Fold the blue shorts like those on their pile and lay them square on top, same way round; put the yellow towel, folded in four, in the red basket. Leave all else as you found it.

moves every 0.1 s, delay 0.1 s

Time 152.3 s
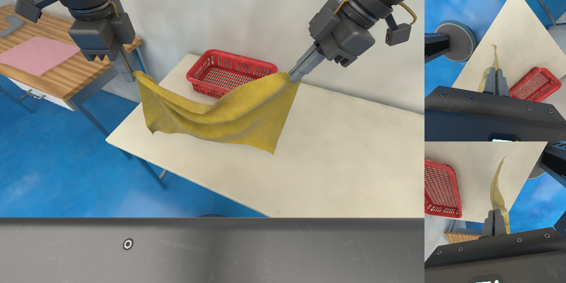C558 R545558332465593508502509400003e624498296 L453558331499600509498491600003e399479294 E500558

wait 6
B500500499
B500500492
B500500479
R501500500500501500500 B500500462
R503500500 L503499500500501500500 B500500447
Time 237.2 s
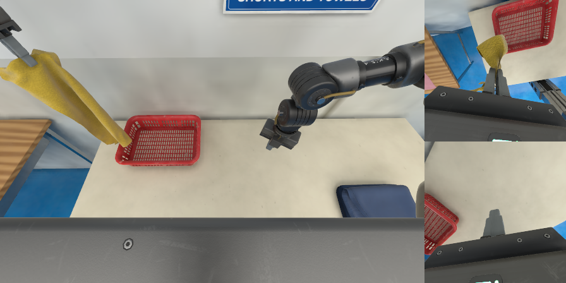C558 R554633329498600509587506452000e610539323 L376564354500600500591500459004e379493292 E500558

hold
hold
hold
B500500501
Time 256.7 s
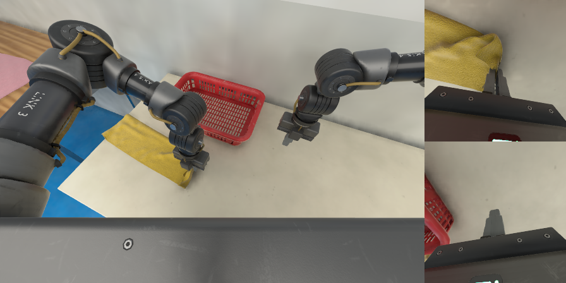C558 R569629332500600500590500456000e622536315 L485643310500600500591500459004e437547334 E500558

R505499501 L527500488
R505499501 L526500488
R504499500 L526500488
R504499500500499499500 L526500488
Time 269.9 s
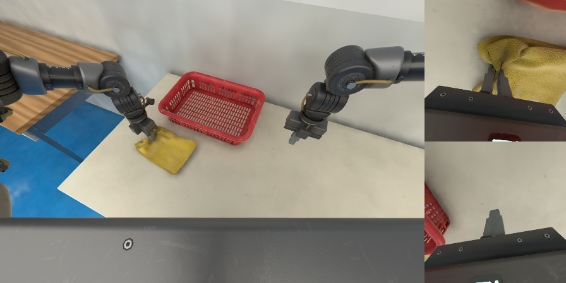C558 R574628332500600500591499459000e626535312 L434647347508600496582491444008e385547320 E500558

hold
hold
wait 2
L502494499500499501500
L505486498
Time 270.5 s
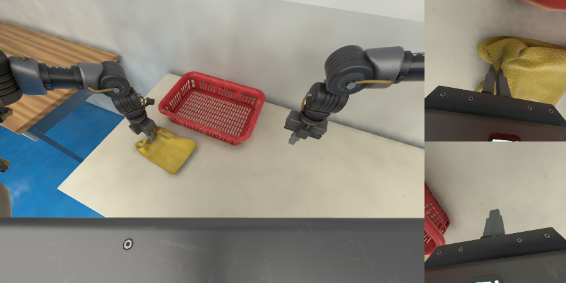C558 R574628332500600500591499459000e626535312 L434646347507600495583492444007e385547320 E500558

L508477497501498502500
L510472496501498502500
L512469495501497502500
L514469494501497502500
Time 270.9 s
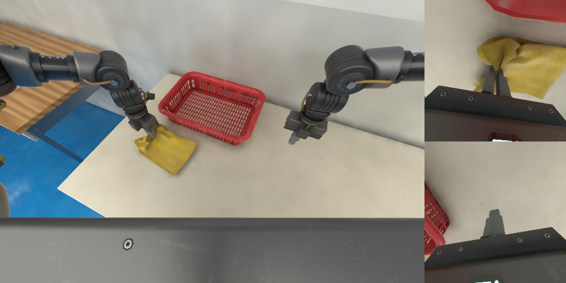C558 R574628332500600500591499459000e626535312 L438636345505600497585494447007e387541320 E500558

L517470493501496502500
L518472492501496502500
L519472491501496502500e515475504
L520472491501496502500e518467503
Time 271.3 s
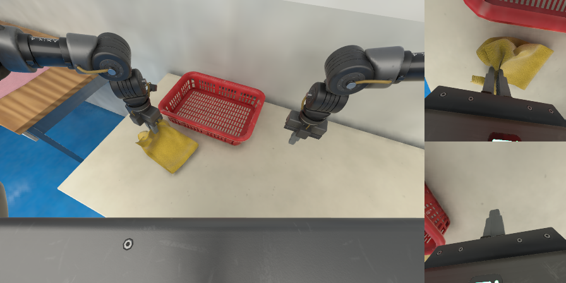C558 R574628332500600499591499459000e626535312 L445624342502600499587498451007e392532322 E500558

L520471492500496502500e519467502
L520472492500496501500e517475501
L519471493500496501500e516476500
L518470493500496500500e517467496
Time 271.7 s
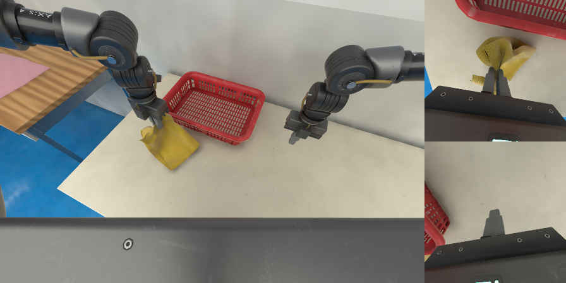C558 R574627332500600500591499459000e626535312 L453612339500600500590500457007e399520322 E500558

L518469494500495500500
L518469493500495500500
L517469494500495500500
L515468497500495500500
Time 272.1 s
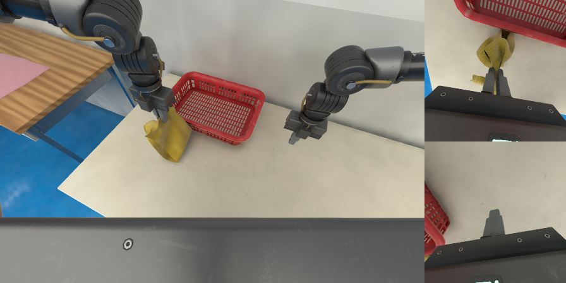C558 R574628332500600500591499459000e626535312 L460599337500600500593500463007e405509320 E500558

L511468500500495500500e511475491
L508468502500496500500e511469486
L506467503500496500500e509470485
L505467504500495500500e507477487
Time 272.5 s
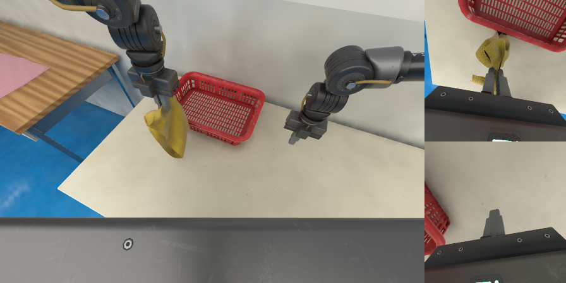C558 R574628332500600500591499459000e626535312 L464586337500600500595500469007e409498315 E500558

L505467505500495500500e506481489
L504468505500496500500e507482489
L504472504500497500500e508480487
L503479503500497500500e508481487
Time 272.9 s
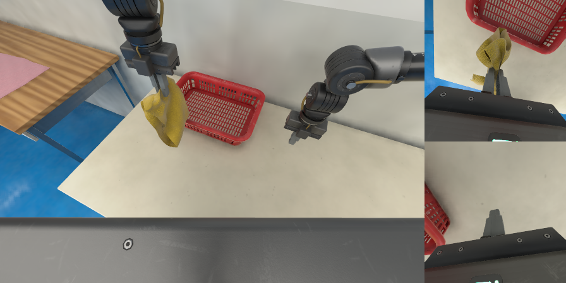C558 R574628332500600500591499459000e626535312 L466573339500600500597500474007e412490310 E500558

L501488501e506487491
hold
hold
hold
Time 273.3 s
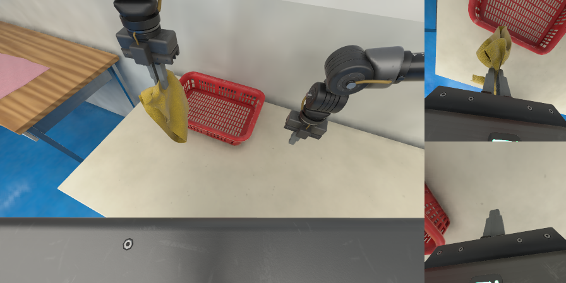C558 R574628332500600500591499459000e626535312 L466570339500600500597500476007e413486308 E500558

L500500500
hold
hold
hold
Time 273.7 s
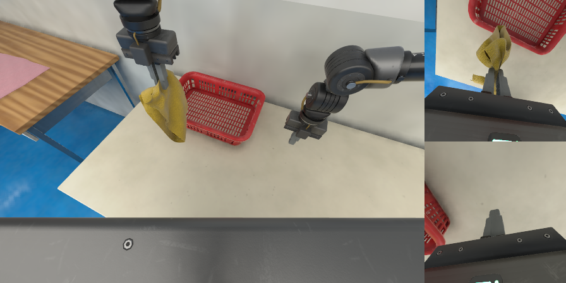C558 R574628332500600500591499459000e626535312 L467570339500600500597500476007e413487308 E500558

hold
hold
hold
hold
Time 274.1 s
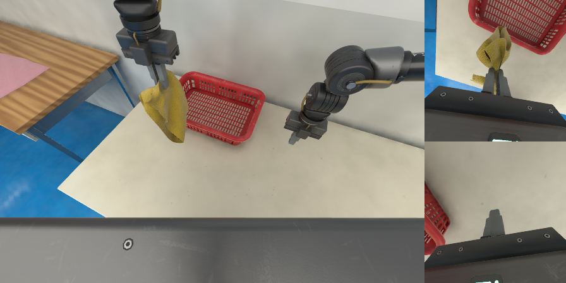C558 R574628332500600500591499459000e626535312 L467570339500600500597500476007e413487308 E500558

hold
hold
hold
hold
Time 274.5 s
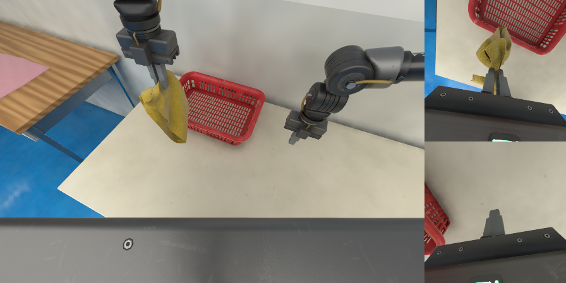C558 R574628332500600500591499459000e626535312 L467570339500600500597500476007e413487308 E500558

hold
hold
hold
hold
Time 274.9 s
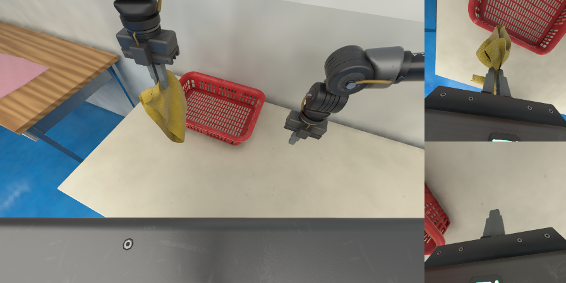C558 R574628332500600500591499459000e626535312 L467570339500600500597500476007e413487308 E500558

hold
hold
hold
hold
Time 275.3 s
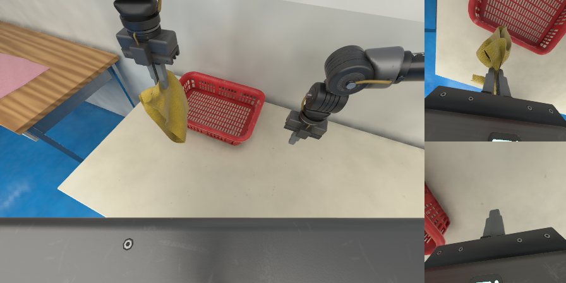C558 R574628332500600500591499459000e626535312 L467570339500600500597500476007e413487308 E500558

hold
hold
B500500498
B500500488
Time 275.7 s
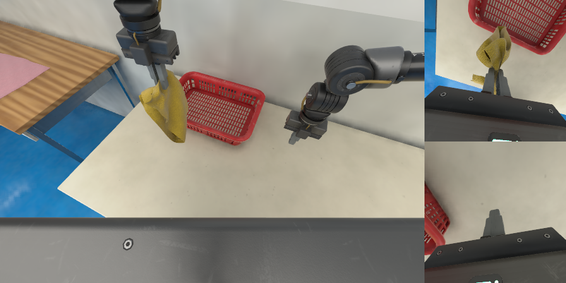C558 R574628332500600500591499459000e626535312 L467570339500600500597500476007e413487308 E500558

B500500471
R502500499 L502499500 B500500453
B500500440
B500500432
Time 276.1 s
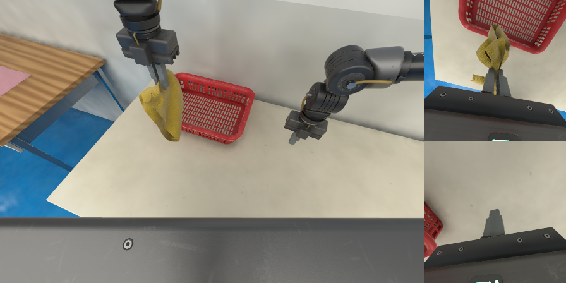C558 R575628332501600499591499459000e626535312 L467570340500600500597500476007e414487308 E500558

R501500499 B500500430
L500500500 B500500435
B500500446
B500500460
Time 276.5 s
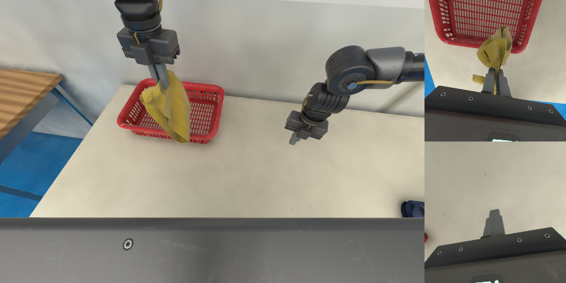C558 R575628332500600500591500459000e626535312 L467570340500600500597500476007e413487308 E500558

L498500499 B500500479
R498500501
R497499501 L496500500
L497500500
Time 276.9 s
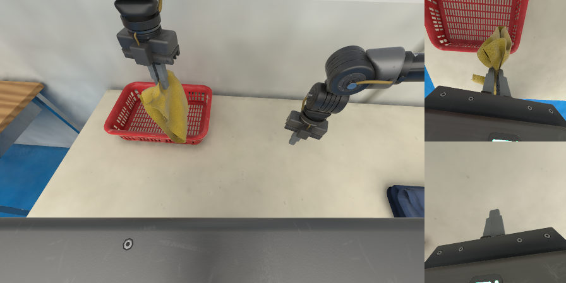C558 R574628332500600500591500459000e626535312 L467570340500600500597500476007e413487308 E500558

hold
hold
hold
hold
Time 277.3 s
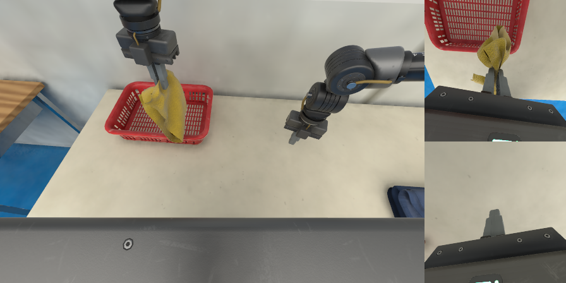C558 R574628332500600500591500459000e626535312 L466570340500600500597500476007e413487308 E500558

R499500500
hold
hold
hold
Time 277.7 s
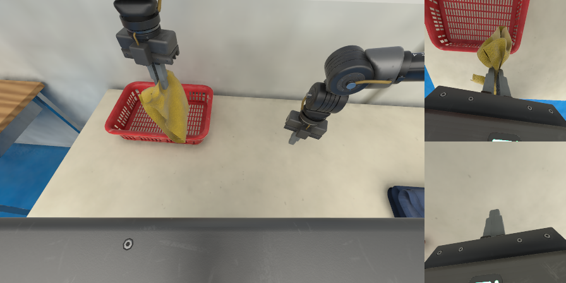C558 R574628332500600500591499459000e626535312 L466570340500600500597500476007e413487308 E500558

L502496506
L503492512500499500500
L505490519500498500500
L507490523500498500500
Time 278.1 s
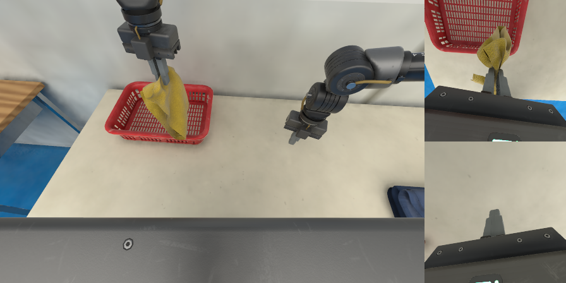C558 R574628332500600500591499459000e626535312 L468568344500600500597500477007e416486309 E500558

L508493526500498500500
L507496527500498500500
L507501530
L508504532
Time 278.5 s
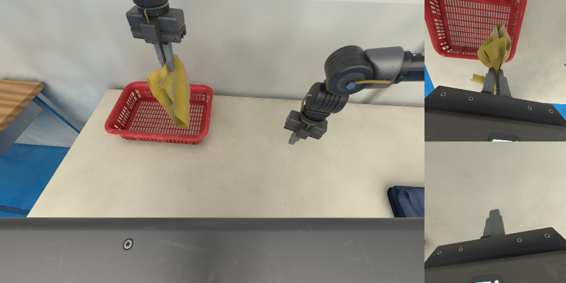C558 R574628332500600500591499459000e626535312 L470566355500600500598500480007e425487312 E500558

L508509532500499500500
L507511529
L505514522501499500500
L503515513
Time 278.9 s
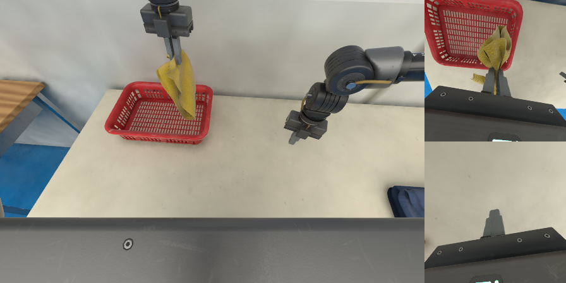C558 R574628332500600500591499459000e625535312 L473570367500600499598500481007e434492316 E500558

L502519506
L501523503
L501528501
L501529500
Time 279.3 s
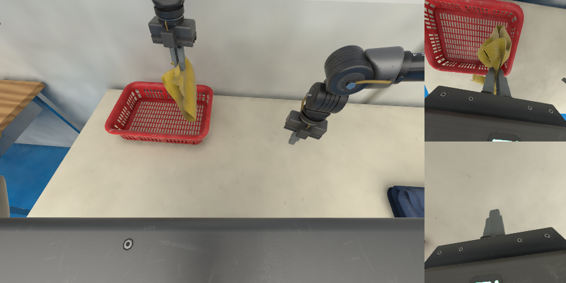C558 R574628332500600500591499459000e626535312 L474580369500600500598500481007e434498320 E500558

L501527500
L501522500
L500512500
L500504499
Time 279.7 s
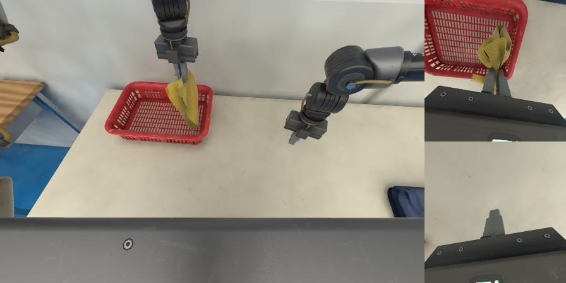C558 R574628332500600500591499459000e626535312 L474589369500600500598500481007e433503323 E500558

hold
hold
hold
hold
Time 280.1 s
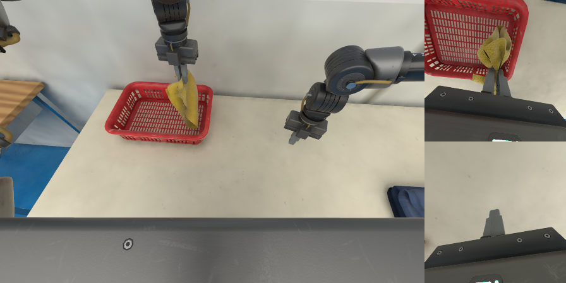C558 R574628332500600500591499459000e626535312 L474589369500600500598500481007e433503323 E500558

hold
hold
hold
hold
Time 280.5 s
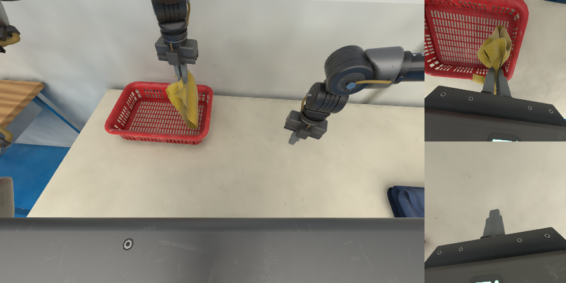C558 R574628332500600500591499459000e626535312 L474589369500600500598500481007e433503323 E500558

hold
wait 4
L498505501
L495510501
L491515502
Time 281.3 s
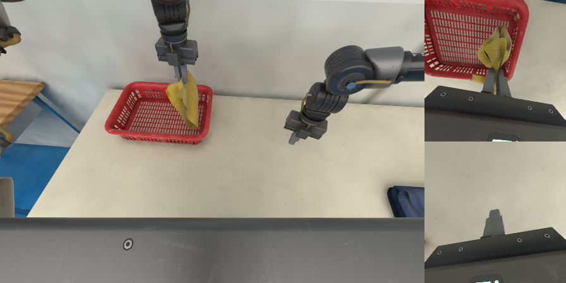C558 R574628332500600500591499459000e626535312 L474591369500600500598500481007e432505324 E500558

L488518502e493507503
L486518502
L484516502
L482515502500500500500
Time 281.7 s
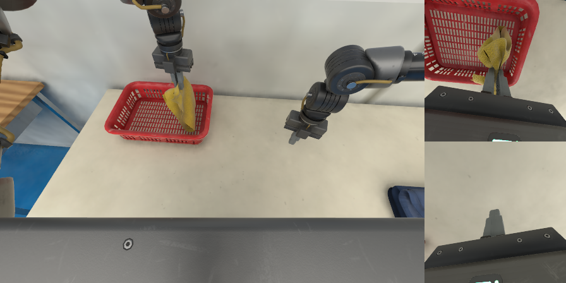C558 R574627332500600500591499459000e626535312 L468598370500600500598500481007e428507325 E500558

L480515502
L479515502
L480515502
L481515503
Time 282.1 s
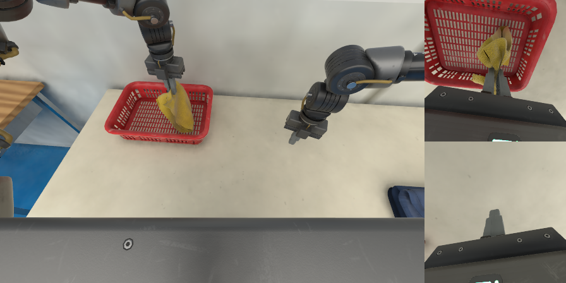C558 R574627332500600500591499459000e626535312 L460604371500600500598500481007e422511326 E500558

L482516502
L482516503500499500500e485517504
L482517502
L483518502
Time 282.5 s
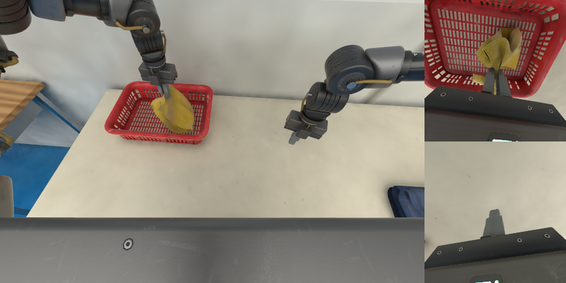C558 R574628332500600500591499459000e626535312 L453611372500600500598500482007e416517327 E500558

L484518502
L484518503500499500500
L484518503e489516502
L484519502e486520502
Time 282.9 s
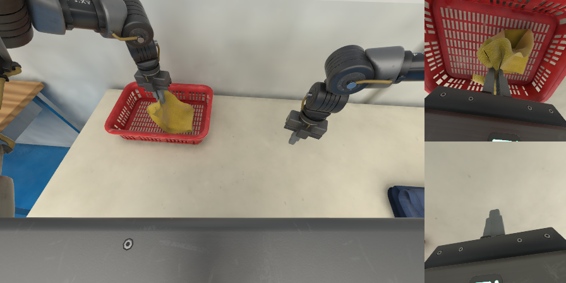C558 R574628332500600500591499459000e626535312 L446618373500600500599500483007e412523328 E500558

L484520502501499500500
L485520502
L486520502
L487520501
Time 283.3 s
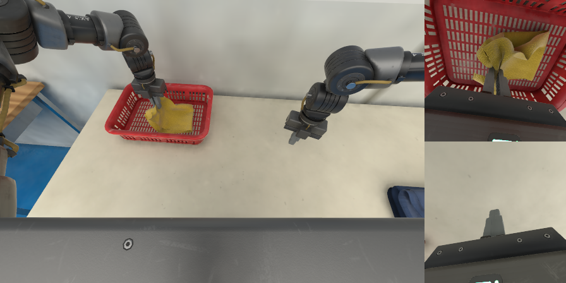C558 R574628332500600500591499459000e626535312 L440627374500600500599500484007e408530328 E500558

L487521501500499501500
L487521502e493521501
L488521502
L489521501
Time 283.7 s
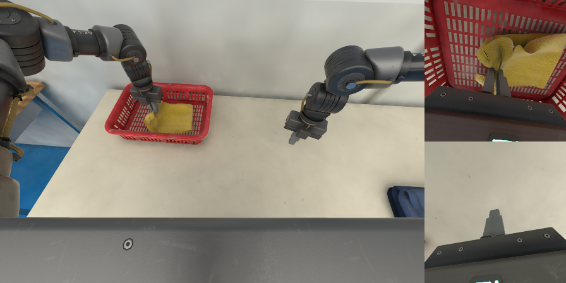C558 R574628332500600500591499459000e626535312 L435635374500600500599500485007e405537328 E500558

L491520501
L493517501
L495513501
L497507500
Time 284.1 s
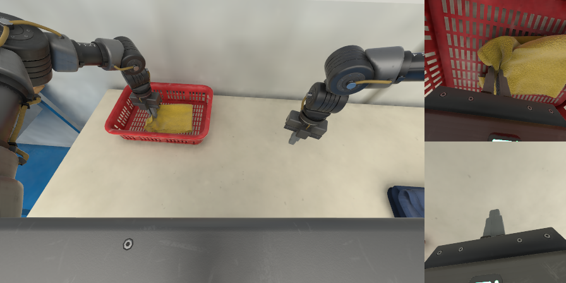C558 R574628332500600500591499459000e626535312 L432642375500600500599500485007e404542329 E500558

L499503500
hold
hold
L495502501500500500540
L490504502500500500540
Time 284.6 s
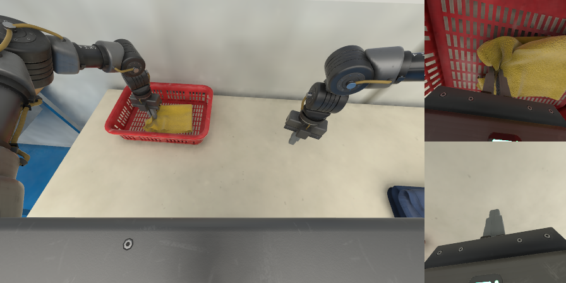C558 R574628332500600500591499459000e626535312 L431643375500600500599500485007e404543329 E500558

L487504502500500500540
L488502502500500500540
L488500502500500500540
L488499502500500500532
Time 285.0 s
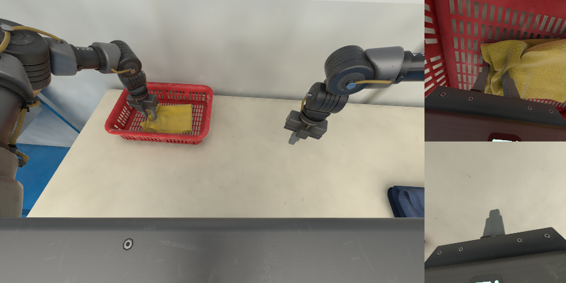C558 R574628332500600500591499459000e626535312 L426644376500600500599500485045e402543328 E500558

L492499501
hold
hold
hold
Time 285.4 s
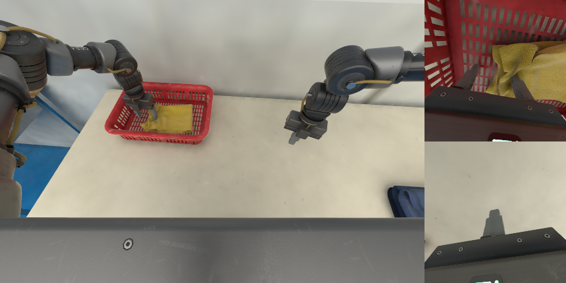C558 R574628332500600500591499459000e626535312 L424644376500600500599500485070e401543327 E500558

L500493500500499500484
L501486500
L502480500500498500500
L503479501500498500500
L505481502500497500500
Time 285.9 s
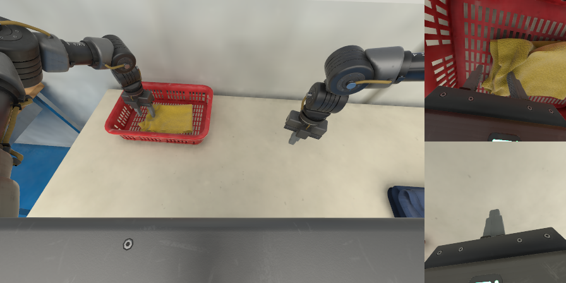C558 R574628332500600500591499459000e626535312 L424638376500600500599500487054e400539327 E500558

L509487503500496500500
L516491506499495500500
L521493509499494500500
L523496510500494500500
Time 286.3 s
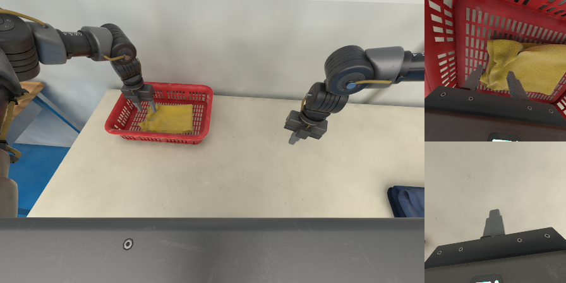C558 R574628332500600500591499459000e626535312 L429633378500600500600500493054e405537328 E500558

L519500508500494500500
L514510506500495500500
L509518505500496500500
L504523502500497500500
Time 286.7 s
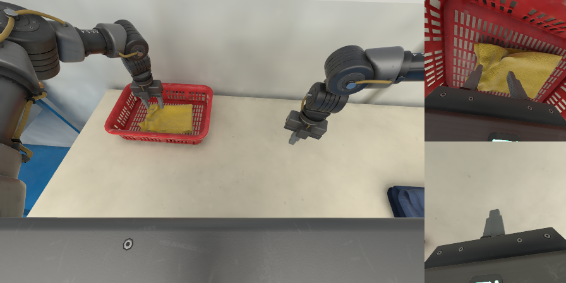C558 R574628332500600500591499459000e626535312 L436635381500600500600500500054e412541331 E500558

L502522501
L500519500
L500513500
L500508499
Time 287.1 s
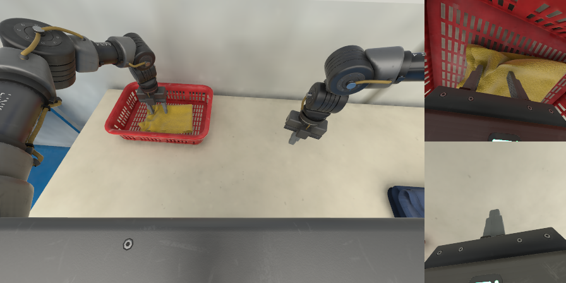C558 R574628332500600500591499459000e626535312 L437643382500600499600500502054e414546331 E500558

hold
hold
hold
L500502500
L500503500
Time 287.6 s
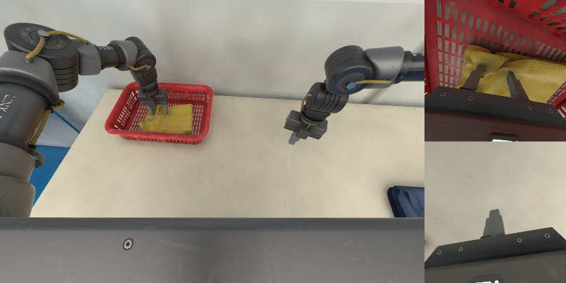C558 R574628332500600500591499459000e626535312 L437645382500600500600500502054e414547332 E500558

L500503500
hold
hold
L498502500500500500514
L497502500
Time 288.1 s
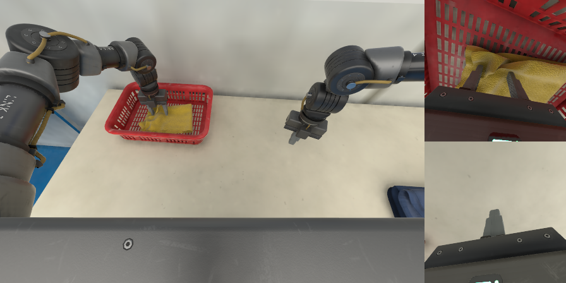C558 R574628332500600500591499459000e626535312 L436645382500600500600500502054e414547332 E500558

L496502500
L496502500
hold
hold
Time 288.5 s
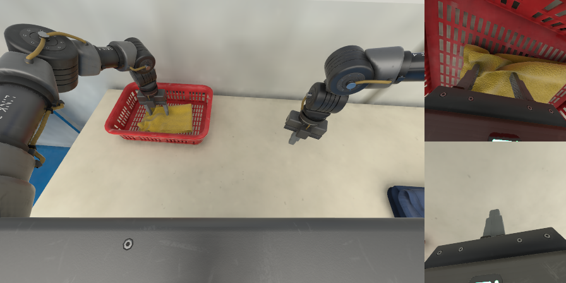C558 R574628332500600500591499459000e626535312 L435645382500600500600500502068e413547331 E500558

hold
L497501500500500500514
L495501500
L495502500
L496501500
L497501499
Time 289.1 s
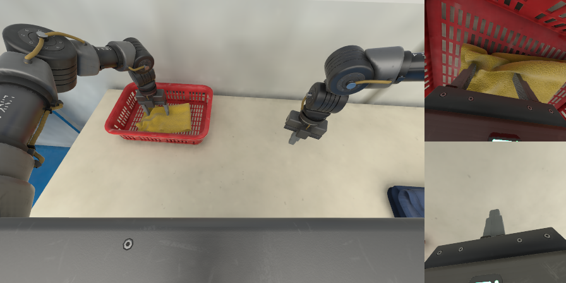C558 R574628332500600500591499459000e626535312 L434645382499600500600501502082e413547331 E500558

hold
hold
hold
L500493500
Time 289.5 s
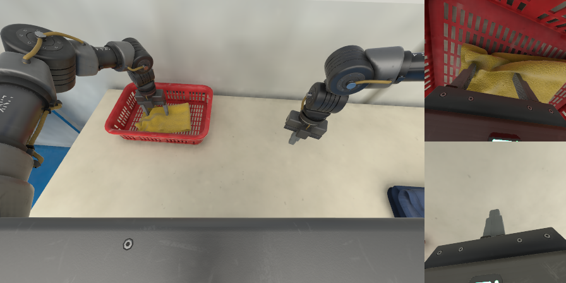C558 R574628332500600500591499459000e626535312 L434645382499600500600501502082e412547331 E500558

L500484500
L500474500
L501469498
L501465497
